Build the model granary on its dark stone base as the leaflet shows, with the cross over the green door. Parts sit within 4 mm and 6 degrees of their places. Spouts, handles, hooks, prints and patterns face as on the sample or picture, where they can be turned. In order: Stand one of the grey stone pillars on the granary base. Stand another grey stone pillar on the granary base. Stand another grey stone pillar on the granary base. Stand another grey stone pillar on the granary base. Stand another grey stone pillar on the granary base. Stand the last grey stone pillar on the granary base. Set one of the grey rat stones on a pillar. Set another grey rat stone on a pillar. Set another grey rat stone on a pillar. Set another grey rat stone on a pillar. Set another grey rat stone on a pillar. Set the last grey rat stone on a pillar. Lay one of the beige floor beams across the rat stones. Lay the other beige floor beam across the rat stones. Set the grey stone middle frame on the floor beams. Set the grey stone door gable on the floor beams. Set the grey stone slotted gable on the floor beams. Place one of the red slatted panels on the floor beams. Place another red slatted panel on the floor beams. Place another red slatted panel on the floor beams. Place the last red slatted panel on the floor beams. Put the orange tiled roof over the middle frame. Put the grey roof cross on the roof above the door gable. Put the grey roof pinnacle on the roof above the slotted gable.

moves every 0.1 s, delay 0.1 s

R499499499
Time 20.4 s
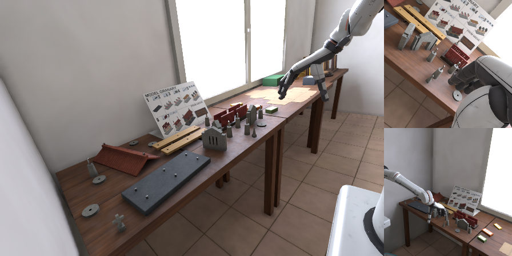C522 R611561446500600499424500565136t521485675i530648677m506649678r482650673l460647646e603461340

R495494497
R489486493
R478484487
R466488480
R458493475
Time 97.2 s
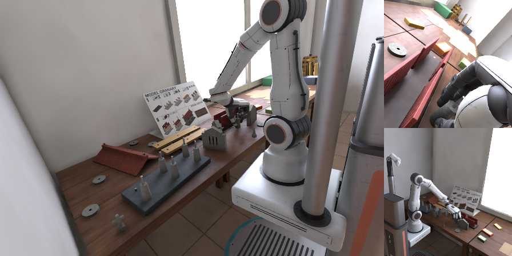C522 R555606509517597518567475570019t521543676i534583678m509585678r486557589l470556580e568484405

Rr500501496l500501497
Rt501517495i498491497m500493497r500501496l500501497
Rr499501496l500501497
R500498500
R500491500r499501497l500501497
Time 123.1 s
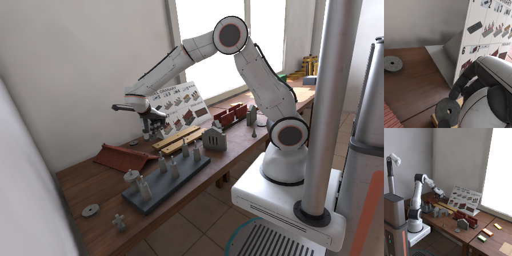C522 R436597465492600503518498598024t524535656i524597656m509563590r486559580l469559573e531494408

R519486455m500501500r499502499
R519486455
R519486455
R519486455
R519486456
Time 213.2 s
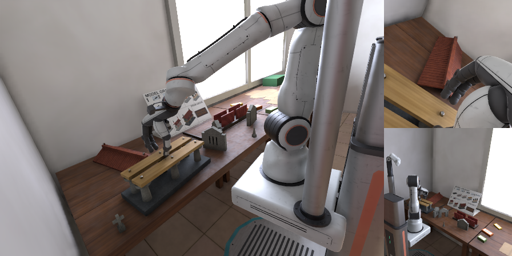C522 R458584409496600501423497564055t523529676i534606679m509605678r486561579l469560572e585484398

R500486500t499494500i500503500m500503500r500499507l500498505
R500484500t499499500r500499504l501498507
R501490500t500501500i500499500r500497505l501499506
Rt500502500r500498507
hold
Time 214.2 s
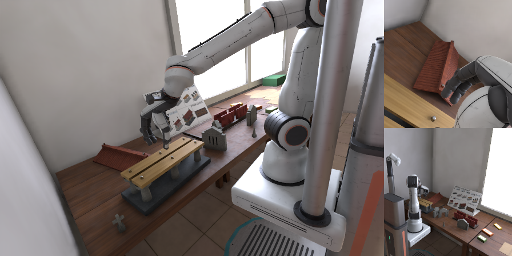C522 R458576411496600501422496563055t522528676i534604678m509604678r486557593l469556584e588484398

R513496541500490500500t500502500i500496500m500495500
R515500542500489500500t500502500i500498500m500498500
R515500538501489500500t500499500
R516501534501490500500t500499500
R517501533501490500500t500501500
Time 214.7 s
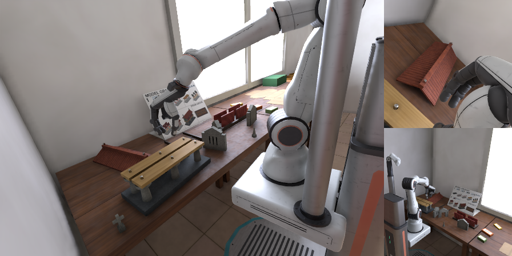C522 R465575431496600500412497547040t522534676i534596678m509596678r486557593l469556584e595486391

R518500532501490500500t500509499i499496500m500496499r500501498l501500498
R519500530501491500500t500503500i499500500m500500501r500500501l501500500
R521501529501491500500t500505499i500498499m500498499r500500499l501500499
R522501528501490499500t500497501i501502500m500502500r500500501l500500501
R526502529501489499500
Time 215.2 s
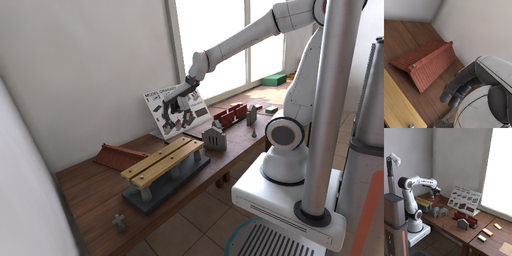C522 R476575447496600499405496530033t522539676i533594677m509594677r486557593l470556584e592486384

R530501530501488499500i500502501
R535501530501487499500
R538502529500486499500
R542502527500486499500
R544502525500486498500
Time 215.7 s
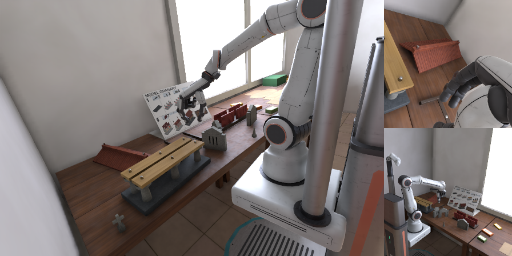C522 R494576463495600499400495506038t521536677i534596678m509596677r486557594l470556584e583485382

R545502521500486498500
R547503519500487498500
R542506515500489497500
R530512510499493497500
R518514505
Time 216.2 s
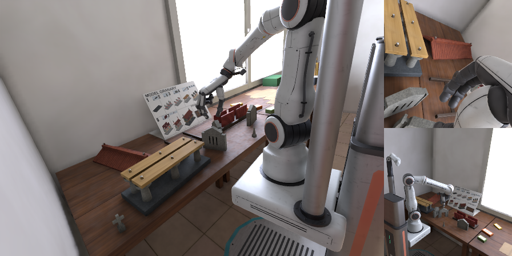C522 R517577473495600499402495483038t521536677i534596678m509596677r486557594l470556584e575484388

R508508501
hold
hold
hold
R500507500t500506500i500494500m500496501
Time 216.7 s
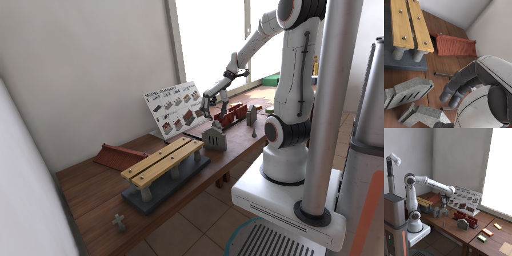C522 R520580474496600498402496482038t521536677i534596678m509596677r486557594l470556584e574483391

R500515500
R500519500501499499500t500506500i500494500m500495500
R500518500t500505500i500494500m500494500
R500514500500500500500t500504500i500494500m500494500
R500510500t500505500i500494500m500494500
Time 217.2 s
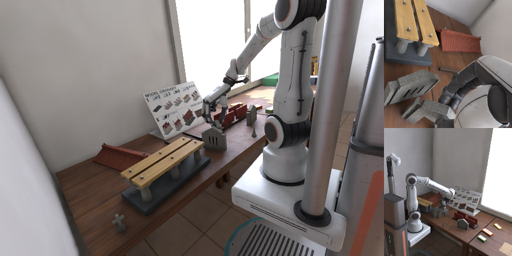C522 R520588474498600499402498481022t522544677i534587678m509589678r486557594l470556584e574483394

Rt500505500i500494500m500494500
Rt499500500i500499500m500494500
R501500500t500507498i499495498m500497498
Rt501519494i498491497m499493496r500500497l501500497
Rt503531489i497486495m499489494r500500496
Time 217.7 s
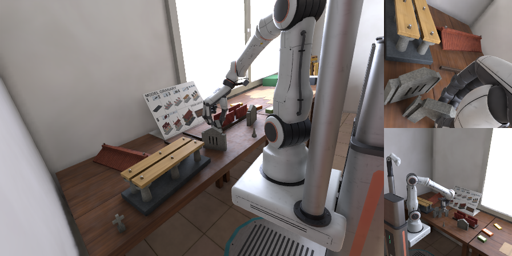C522 R520590474497600499402497481016t522546677i534583678m509584678r486557593l470556584e574483395

Rt503532488i497484494m499487493r500500496l501501496
Rt503532488i497483494m499485493r500500496l501501496
Rr500500496
Rr500501496l500501497
Rr499501496l500501497
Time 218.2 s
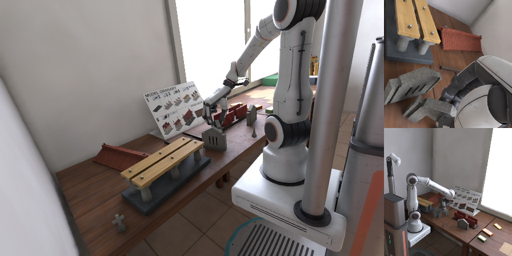C522 R520590474497600499402497481014t521548676i533583678m508583678r486557587l470557578e573483395

R500498500
R500490500r499501496l500501497
R500480500
R500466499r500501497l500501497
R500453499r500502498
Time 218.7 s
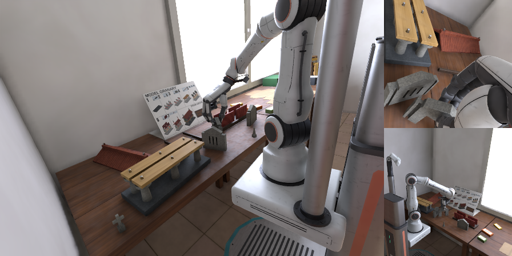C522 R520585474497600499402497481014t521548677i533583678m508583678r486558581l469559574e574483393

R500447499500499500500
R498447497500498500500
R491449489499495500500m500486494r500502499
R484456480499491500500
R476469470499489499500
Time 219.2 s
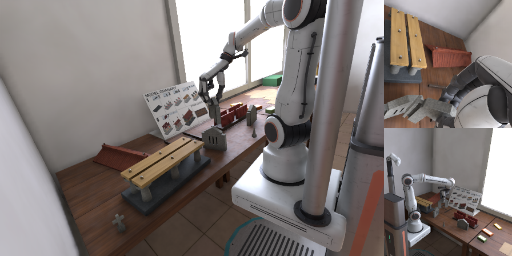C522 R518558470497600499403497476014t521548677i533583678m509584678r486561579l469559572e576484385

R471481463499489499500
R468492459499489500500
R468498458499489501500
R467501457499488501500
R468502458499489502500
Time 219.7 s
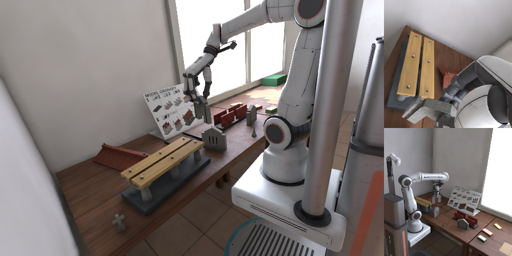C522 R501551450499600499410499456014t521548676i534583678m510584678r486561579l469559572e582485381

R468502458499489502500
R467501457498488502500
R467501457498489501500
R468501457499489501500
R468501457499489502500t505531488m498485493
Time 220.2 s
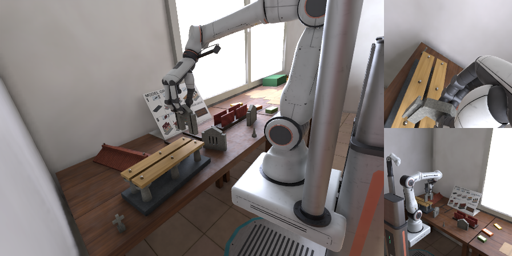C522 R483553427500600498422499438014t521548676i534583678m510584678r486561579l469559572e585485386

R467501458499489502500
R468503459498490502500
R471505462498492502500
R479510471499495502500
R488513483499498502500
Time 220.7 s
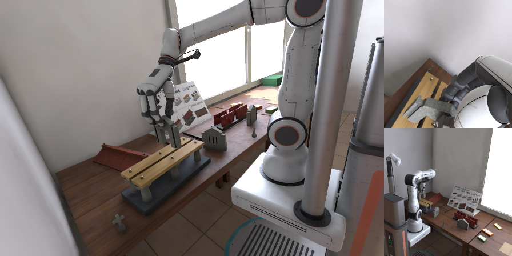C522 R466555405500600498435499424014t521548676i533583679m508584678r486561579l469559572e579483394

R496510493
R499503499
hold
R501498501
hold
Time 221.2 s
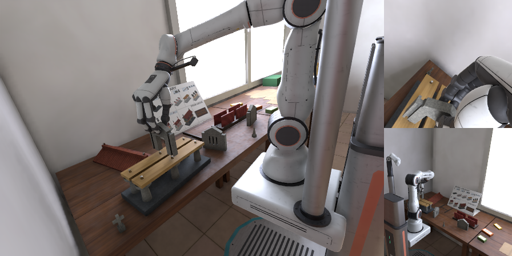C522 R464559402499600498435497424014t521548676i533583679m508583678r486561579l469559572e578483395

R501501501499500501500
R501503501
R501504500499499500500
R501503500
R501503501
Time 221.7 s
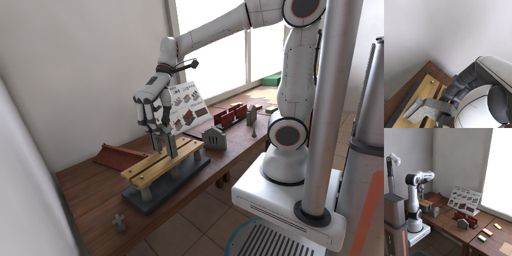C522 R464561402498600496436496423014t521548676i533583679m508583678r486561579l469559572e577483395

R501502500
R501502500
R501503500
R501503500
R501503500
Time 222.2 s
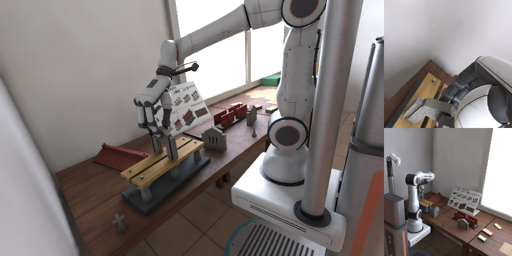C522 R464563402498600496436496423014t521548676i533583679m508583678r486561579l469559572e577483396

hold
R501499501
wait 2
R501500500t503523492i498487495m500489495
R501501500t501508498i499496499m500496499
Rt500499500i500501500m500501500
R501501501t500499500
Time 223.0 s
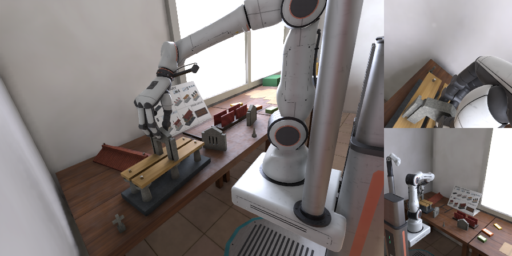C522 R464564402498600496436496423015t521547677i534584679m509584678r486561579l469559572e577483396

Rt500499500i500502500m500502500
R501499501t500498500i500502500m500502500
R501489500t500495500i500507500m500506500r500499502l500499502
R501476501t500490499i500511499m500510499
R503464502t500493500r500497508l501497507
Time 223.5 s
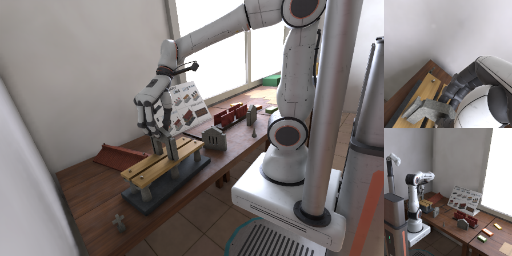C522 R464561402498600496436496423026t521543677i534590679m509589678r486561580l469559573e577483396

R506458506500501500500i500505500m500505500r500498505l501498504
R519472519500503500500i500501500r500496506l501498508
R531489533500506499500r500497505
R537501539500510499500l501499505
R538507539500513499500r500500503
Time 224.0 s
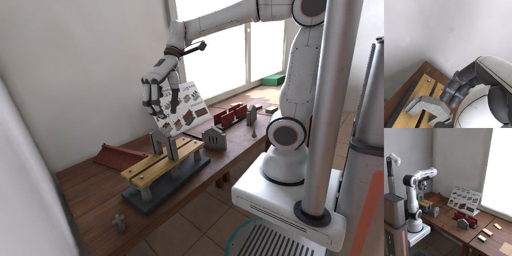C522 R473548413497600496431495428038t521537677i534596678m509597678r486556590l469556583e583484392

R538509539500514499500r500501502
R539509540501515499500l500500501
R538509539501515498500r500501502
R537509538501515498500
R537509538501515498500
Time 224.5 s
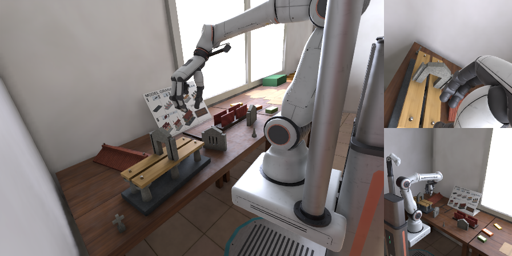C522 R494552433495600496414494450038t521537677i534596678m509597678r486556593l470555585e589486379

R538509539501515498500
R538509540501515498500
R537509539501515498500
R537510539501515497500
R538510540501515497500
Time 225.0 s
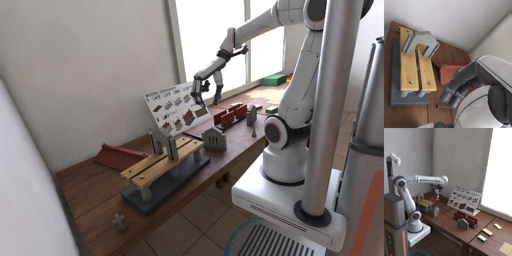C522 R514556454495600497403494477038t521537677i534596678m509597678r486557594l470555585e583487371

R538509539501515498500
R538509539501515498500
R537509539501515498500
R537509539501515498500
R538509539501515498500
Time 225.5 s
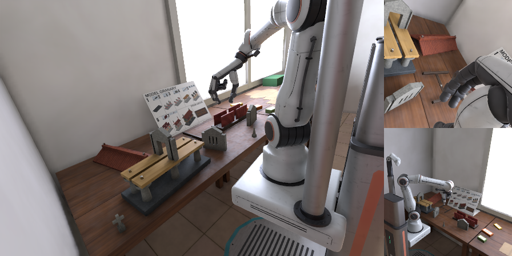C522 R535561475495600498400495506038t521537677i534596678m509597678r486557594l470555585e574485377

R538509539501515499500
R537509539501515499500
R537509538501515498500
R538509539501515498500
R537509539501515498500
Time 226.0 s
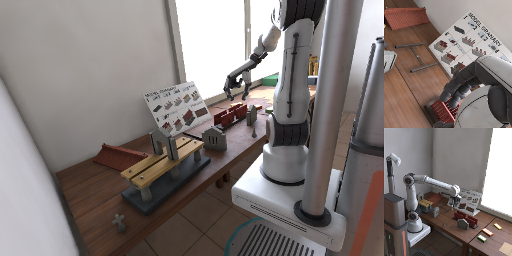C522 R555565496495600499406496533038t521537677i534596678m509597678r486557594l470555585e572483390

R537509539501516499500
R536510538502515499500
R535516536502512498500
R531522532501509498500
R521527521501506499500
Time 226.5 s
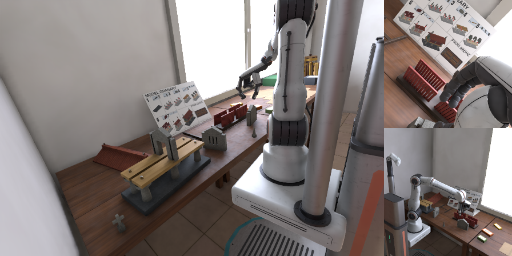C522 R575572517496600500417497556038t521537677i534596678m509597678r486557594l470555585e576483406

R511527510502503499500
R503517503
hold
hold
hold
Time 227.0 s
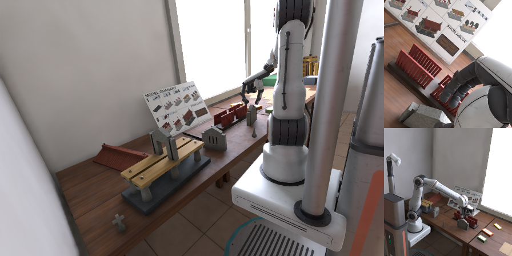C522 R579581521497600501420497559038t521537677i534596678m509597678r486557594l470555585e579485413

hold
hold
R499500499
hold
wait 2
R500507499t500505500i500495500m500495500
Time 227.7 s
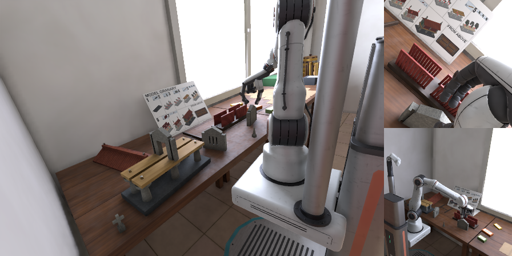C522 R579581521497600501420497559038t521537677i534596678m509597678r486557594l470555585e578485413

R500514499
R500517499t500505500i500495500m500495500
R500516499t500504500i500495500m500495500
R499513499t500504500i500495500m500495500
R500509499t500504500i500495500m500495500
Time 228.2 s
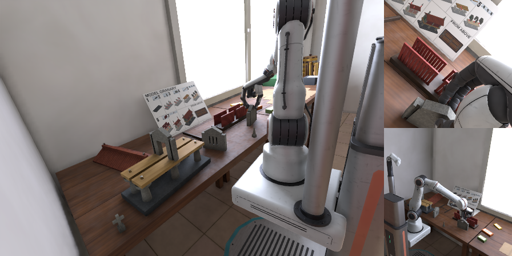C522 R579588521497600501420497559024t521543677i534589678m509589678r486557594l470555585e579485415

R500504499t500504500i500495500m500495500
Rt500505500i500495500m500495500
Rt500501500i500499500m500499500
R500500499500501500500t501512496i499495498m500495497r499501498l501501498
Rt502524492i498490496m500490495r500500496l501501496
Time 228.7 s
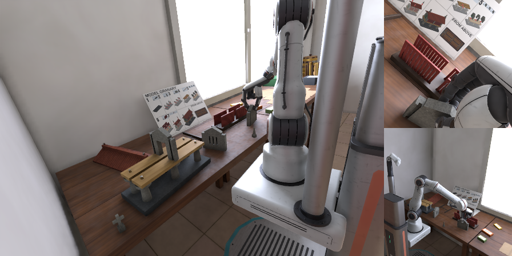C522 R579590521497600501420497559017t521546677i534585678m509585679r486557593l470555585e579485416

Rt503531489i497486495m499486493r500500496
Rt503529489m499486493r500500496l501501496
Rt503529489i498484495m499484493r500500496l501501496
Rr500500496
R499499500r500501496l500501497
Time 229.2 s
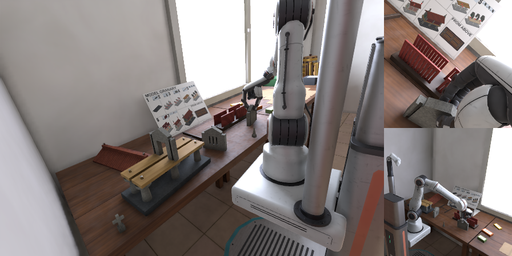C522 R579590521497600501420497560014t521549676i534584678m509584678r486557587l470557578e579485415

Rr500501496l500501497
hold
R500494499t504530489r499501497l500501497
R500485499
R497472498
